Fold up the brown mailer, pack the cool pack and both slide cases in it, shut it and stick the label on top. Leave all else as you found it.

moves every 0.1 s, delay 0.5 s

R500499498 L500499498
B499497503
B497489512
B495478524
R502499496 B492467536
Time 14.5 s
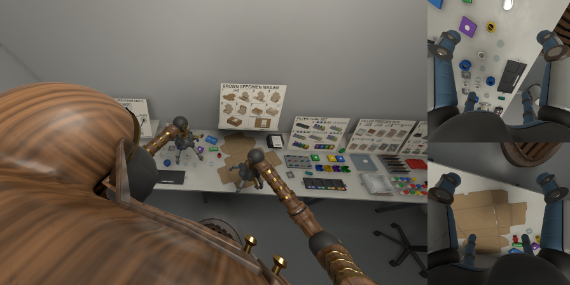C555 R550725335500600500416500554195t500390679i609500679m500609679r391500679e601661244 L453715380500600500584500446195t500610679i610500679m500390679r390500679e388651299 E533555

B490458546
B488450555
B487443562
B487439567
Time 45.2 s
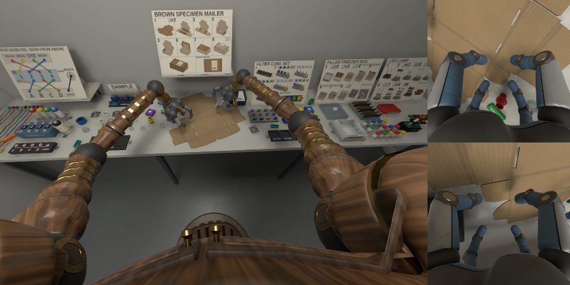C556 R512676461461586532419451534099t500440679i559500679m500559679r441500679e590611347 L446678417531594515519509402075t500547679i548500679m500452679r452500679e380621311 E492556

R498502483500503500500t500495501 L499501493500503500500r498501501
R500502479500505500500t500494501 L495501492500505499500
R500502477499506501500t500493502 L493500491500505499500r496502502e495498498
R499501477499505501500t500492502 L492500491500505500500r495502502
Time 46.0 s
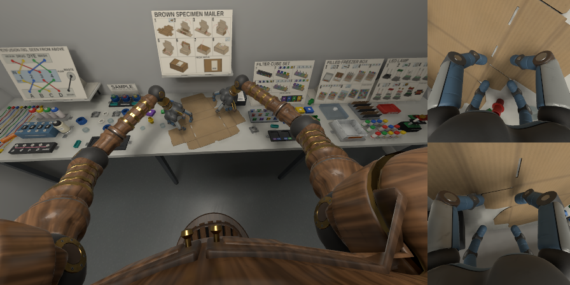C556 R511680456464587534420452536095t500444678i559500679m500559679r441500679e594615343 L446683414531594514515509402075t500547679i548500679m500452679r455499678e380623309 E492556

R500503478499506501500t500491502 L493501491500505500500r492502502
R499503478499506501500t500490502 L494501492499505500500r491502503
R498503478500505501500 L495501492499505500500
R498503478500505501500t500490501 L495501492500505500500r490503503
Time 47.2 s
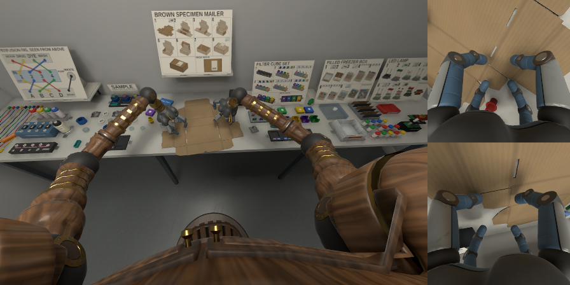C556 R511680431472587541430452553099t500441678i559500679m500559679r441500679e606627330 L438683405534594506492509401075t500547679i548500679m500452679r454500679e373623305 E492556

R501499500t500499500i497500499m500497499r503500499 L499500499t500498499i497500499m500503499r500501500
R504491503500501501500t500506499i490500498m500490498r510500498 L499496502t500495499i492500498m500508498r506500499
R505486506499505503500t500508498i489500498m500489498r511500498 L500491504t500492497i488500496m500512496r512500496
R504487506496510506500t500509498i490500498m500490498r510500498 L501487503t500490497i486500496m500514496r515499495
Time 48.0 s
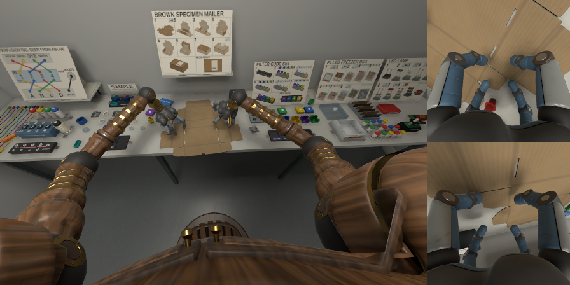C556 R512678427474587542432452556095t500441679i556500678m500556678r444500678e607628328 L437683404534594504489509401070t500545678i545500678m500455678r454501678e373623305 E492556

R501496502493515509500i502500501m500502501r498500501e493502502 L519483503502500499500t500499500i500500501r500500501
R501495502493515509500t500500501i503500501m500503501r497500501 L519491504504498498500t500499500
R500496500493515508500t500501500i499500500m500499500r501500500 L517497506506495497500t500498500i498500500m500501500r501500500
R499496500493515508500t500505498i492500498m500493498r508500498 L516499508507494497500t500499500i499500499r501500500
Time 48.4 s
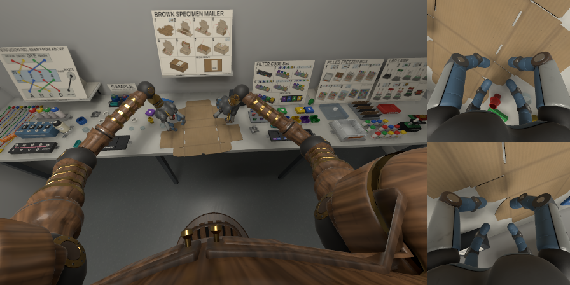C556 R512674429472588539449452571075t500451677i546500676m500545676r455500676e605629328 L438675406534594504489509401065t500543678i542500678m500458678r458500677e373618307 E492556

R500496501493515508500t500502500i499500500m500499500r501500500 L515501510508494497500t500498500i497500499m500502500r502500500
R501497501493515508500t500504499i495500499m500495499r505500499 L515501513508494497500t500499500i499500500m500501500r501500500
R500498501493515508500t500511498i486500496m500485496r514500496 L515501515508494496500t500499500i499500500m500501500r501500500e507508500
R500497502493516508500t500502501i500500501m500499501r500500501 L515501517508494496500
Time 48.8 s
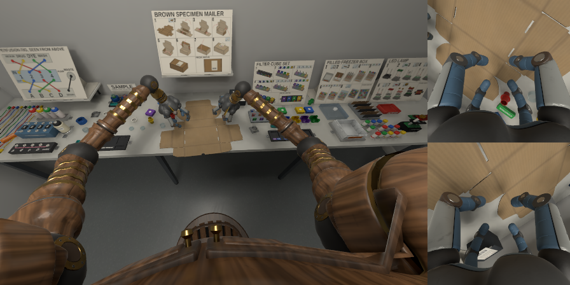C556 R512673431469588536473455585081t500448679i549500678m500549678r451500678e602631328 L446669408535593507490511401069t500544679i545500679m500456679r456500679e375617310 E492556

R500497502493516508500t500501502i502500502m500502502r498500502e494502502 L514502518509494497500t500498500i498500500m500502500r502500500
R500498502493515509500t500501501i498500501m500499501r502500501 L514502519509494497500t500495498i494500498m500506498r507500498
R500498503493515509500t500501500i500500501m500500501r500500501 L514502519508494497500t500499500i499500500m500501500r501500500
R500498503493515508500t500504499i496500499m500495499r504500499 L514502520508493497500
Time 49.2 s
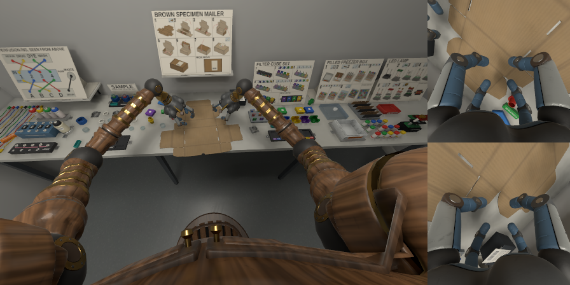C556 R513671431467588534499464593074t500452678i546500678m500546678r454500678e599634328 L453669414537590520500522402066t500542679i542500678m500457679r457500679e377622309 E492556

R500498504493515508500t500509497i490500496m500489496r510500496 L514503520509493496500t500501501i500500501m500499501r500500501
R499499505493515508500t500501500i499500500m500499500r501500500 L514503520509494496500i501500501r500500501
R498500507494514508500t500504499i493500498m500493498r507500498 L515504520507495497500t500499500i499500500m500501500r502500500e515503507
R498500511495512507500t500498502i504500503m500505503r496500503 L515505520r500499500
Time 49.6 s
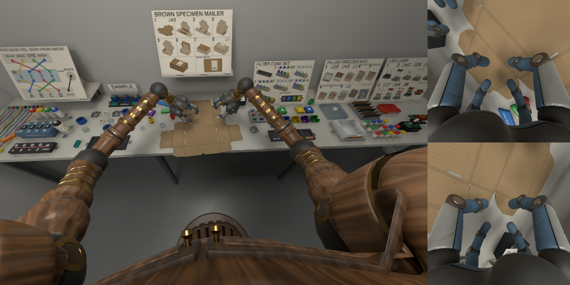C556 R512670433463587532526476594065t500457679i542500678m500542678r458500678e597635327 L459669422539585534510533406061t500540678i540500678m500459678r459500678e380625308 E492556

R495504521496508504500t500501500i500500501m500499500r501500500 L514507521r500499500
R490509537t500506498i492500497m500492497r508500497e481477528 L514509522r499500500
R488508536t500500501i502500501m500502501r498500501e481477527 L511508518t500501500
R494503518e489488514
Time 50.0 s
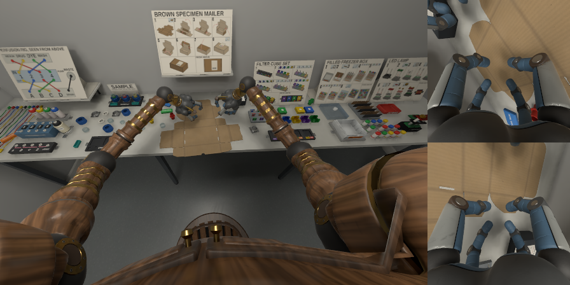C556 R512670435460586531549491587051t500464677i534500676m500534676r466500676e593638327 L466671432540579547520543412061t500540679i540500679m500459678r460500679e386629309 E492556

R499499502t500496502
L499497497
R500498498 Lr501500500
Le500493505
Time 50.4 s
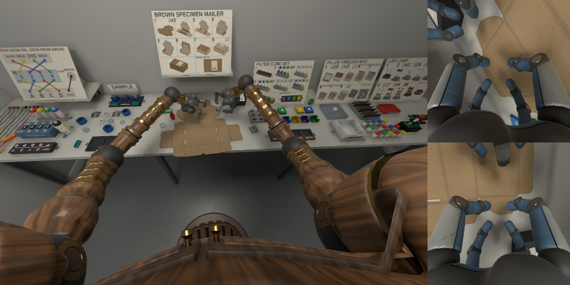C556 R509673445458585530559501580049t500464677i534500677m500533677r467500677e588633333 L472674442540577550523545414060t500539679i540500679m500460678r460500679e393627316 E492556

L500500500e494485507
Le490479509
Le490476510
Le491475510
